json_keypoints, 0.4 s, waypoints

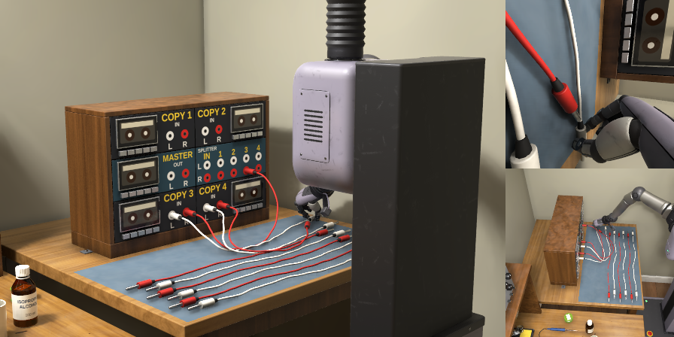R 543 -471 812, 19 -58 -79, 95 30 0, 3, tips 12 28 105, 13 51 106, 6 37 62, -8 34 55. Base. Camera -802 1023 1334, 71 -68 -19, -69 -72 0
{"arm": {"points": [521.1, -401.1, 907.2, 532.3, -474.1, 811.9, 554.5, -467.0, 811.9], "thumb": [12.5, 28.1, 104.8], "index": [13.0, 51.3, 105.8], "middle": [5.7, 36.8, 62.1], "ring": [-8.1, 33.8, 55.1]}, "base": [0.0, 0.0, 0.000]}

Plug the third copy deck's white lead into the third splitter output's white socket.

{"arm": {"points": [520.5, -399.5, 923.5, 533.1, -472.0, 828.2, 552.2, -465.9, 828.2], "thumb": [13.7, 39.8, 100.1], "index": [15.3, 39.6, 101.2], "middle": [5.7, 36.9, 57.5], "ring": [-8.1, 33.8, 51.7]}}
